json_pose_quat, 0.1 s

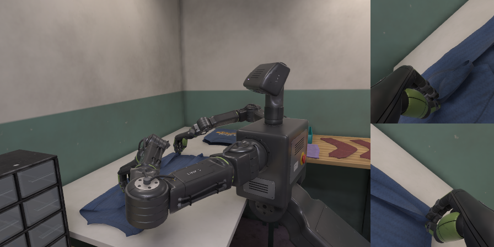R 591 -145 34, 25 5 -97, 95 20 26, 0, tips 16 42 123, 21 57 125, 4 56 126, -13 51 122, -28 53 109. L 428 321 48, 9 3 -100, -98 -18 -9, 0, tips 15 -36 125, 21 -51 126, 4 -48 126, -13 -47 122, -28 -49 110. Base. Camera -255 846 461, 61 -77 -20, -79 -62 -4
{"right": {"position": [0.591, -0.145, 0.034], "rotation": [0.081, 0.625, 0.770, 0.100], "gripper": 0.000, "thumb": [0.016, 0.042, 0.123], "index": [0.021, 0.057, 0.125], "middle": [0.004, 0.056, 0.126], "ring": [-0.013, 0.051, 0.122], "little": [-0.028, 0.053, 0.109]}, "left": {"position": [0.428, 0.321, 0.048], "rotation": [0.039, -0.768, 0.639, -0.027], "gripper": 0.000, "thumb": [0.015, -0.036, 0.125], "index": [0.021, -0.051, 0.126], "middle": [0.004, -0.048, 0.126], "ring": [-0.013, -0.047, 0.122], "little": [-0.028, -0.049, 0.110]}, "base": [0.000, 0.000, 0.000]}

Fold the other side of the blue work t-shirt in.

{"right": {"position": [0.590, -0.145, 0.033], "rotation": [0.069, 0.624, 0.773, 0.088], "thumb": [0.016, 0.053, 0.118], "index": [0.021, 0.049, 0.122], "middle": [0.004, 0.051, 0.123], "little": [-0.027, 0.053, 0.109]}, "left": {"position": [0.424, 0.321, 0.046], "rotation": [0.024, -0.769, 0.639, -0.018], "thumb": [0.017, -0.057, 0.118], "index": [0.020, -0.038, 0.121], "middle": [0.005, -0.042, 0.123]}}
